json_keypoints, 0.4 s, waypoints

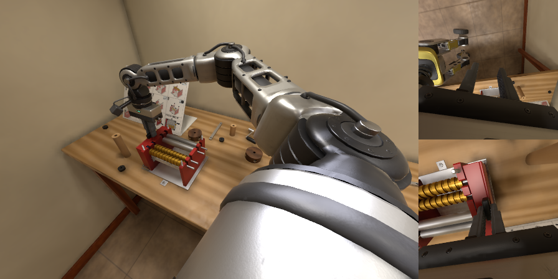R 531 -265 973, -1 5 -100, 98 21 0, 11. L 360 215 1267, 0 0 -100, 98 -17 0, 37. Base. Head -52 42. Camera 91 -66 1322, 45 -59 -67, -79 -61 0
{"right": {"points": [532.3, -270.4, 1093.2, 515.9, -268.3, 973.3, 546.5, -261.6, 973.3]}, "left": {"points": [359.7, 215.2, 1386.8, 387.9, 210.4, 1266.9, 332.0, 220.3, 1266.8]}, "base": [0.0, 0.0, 0.000], "head": [-0.915, 0.735]}

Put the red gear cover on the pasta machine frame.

{"right": {"points": [532.3, -270.4, 1090.6, 507.6, -270.1, 970.7, 554.8, -259.8, 970.7]}, "left": {"points": [359.6, 215.4, 1386.8, 387.9, 210.5, 1266.9, 331.9, 220.4, 1266.8]}, "head": [-0.913, 0.735]}
